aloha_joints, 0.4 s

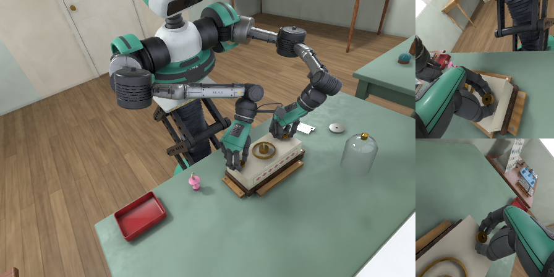R joints 109 19 -110 92 78 -103 143, 518 -104 91, 0 0 -100, 29 -96 0, 23, tips 15 27 125, 24 65 126, 6 66 125, -10 40 67, -21 39 60. L joints 87 28 -79 66 115 -94 -94, 518 92 91, 0 0 -100, 68 73 0, 23, tips 15 -26 125, 24 -64 126, 6 -64 126, -10 -40 66, -22 -39 59. Torso joints 219. Base. Camera 966 -426 674, -68 35 -64, 56 81 -16
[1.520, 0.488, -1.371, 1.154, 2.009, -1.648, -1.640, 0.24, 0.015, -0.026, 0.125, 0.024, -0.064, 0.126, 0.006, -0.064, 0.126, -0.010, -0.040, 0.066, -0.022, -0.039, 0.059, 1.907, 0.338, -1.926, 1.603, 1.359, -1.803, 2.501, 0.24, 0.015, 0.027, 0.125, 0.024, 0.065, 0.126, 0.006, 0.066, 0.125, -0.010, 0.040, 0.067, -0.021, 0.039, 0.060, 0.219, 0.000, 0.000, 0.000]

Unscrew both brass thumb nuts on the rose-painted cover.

[1.511, 0.515, -1.362, 1.190, 2.007, -1.609, -1.580, 0.05, 0.015, -0.034, 0.123, 0.024, -0.060, 0.125, 0.006, -0.058, 0.125, -0.010, -0.040, 0.065, -0.021, -0.039, 0.060, 1.915, 0.351, -1.932, 1.633, 1.332, -1.780, 2.459, 0.17, 0.015, 0.029, 0.125, 0.024, 0.062, 0.125, 0.006, 0.058, 0.125, -0.010, 0.040, 0.066, -0.021, 0.039, 0.060, 0.219, 0.000, 0.000, 0.000]
